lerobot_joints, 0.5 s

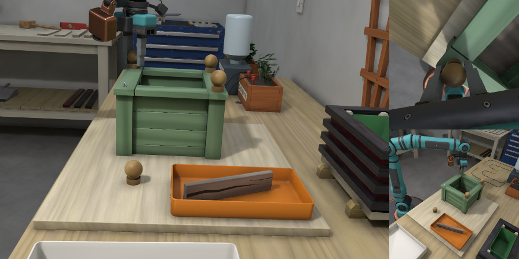R joints -35 -5 95 0 89 168, 508 316 199, 0 0 -100, 74 -67 0, 34. Camera 542 -795 396, 12 94 -33, 99 -10 6
{"j1.pos": -35.2, "j2.pos": -4.7, "j3.pos": 95.4, "j4.pos": 0.0, "j5.pos": 89.2, "j6.pos": 167.7, "grip.pos": 31}

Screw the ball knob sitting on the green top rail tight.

{"j1.pos": -35.4, "j2.pos": -4.7, "j3.pos": 95.3, "j4.pos": -0.1, "j5.pos": 89.4, "j6.pos": 114.5, "grip.pos": 44}
